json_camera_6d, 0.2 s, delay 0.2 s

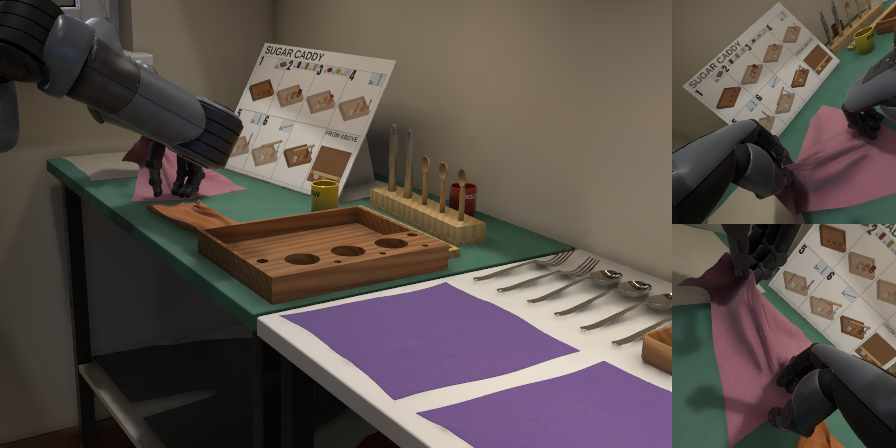R -324 -68 1756, -13 98 16, 69 -2 72, 30, tips 17 24 124, 26 69 125, 6 70 125, -15 70 121. L -378 -185 1878, -2 96 29, -93 9 -37, 0, tips 18 -43 122, 25 -58 123, 6 -51 125, -13 -51 121. Base. Camera 1264, 2 -96 -29
{"right": {"position": [-0.324, -0.068, 1.756], "rotation": [-0.712, -0.208, 0.671, 0.689, -0.024, 0.724], "gripper": 0.030, "thumb": [0.017, 0.024, 0.124], "index": [0.026, 0.069, 0.125], "middle": [0.006, 0.070, 0.125], "ring": [-0.015, 0.070, 0.121]}, "left": {"position": [-0.378, -0.185, 1.878], "rotation": [0.379, 0.276, -0.883, -0.925, 0.093, -0.368], "gripper": 0.000, "thumb": [0.018, -0.043, 0.122], "index": [0.025, -0.058, 0.123], "middle": [0.006, -0.051, 0.125], "ring": [-0.013, -0.051, 0.121]}, "base": [0.000, 0.000, 0.000]}

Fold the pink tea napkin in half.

{"right": {"position": [-0.309, -0.068, 1.764], "rotation": [-0.712, -0.205, 0.672, 0.689, -0.020, 0.724], "gripper": 0.030, "thumb": [0.017, 0.024, 0.124], "index": [0.025, 0.072, 0.125], "middle": [0.006, 0.071, 0.125], "ring": [-0.015, 0.070, 0.121]}, "left": {"position": [-0.378, -0.185, 1.878], "rotation": [0.379, 0.276, -0.883, -0.925, 0.093, -0.368], "gripper": 0.001, "thumb": [0.022, -0.076, 0.103], "index": [0.023, -0.042, 0.116], "middle": [0.006, -0.039, 0.118], "ring": [-0.013, -0.051, 0.121]}, "base": [0.000, 0.000, 0.000]}
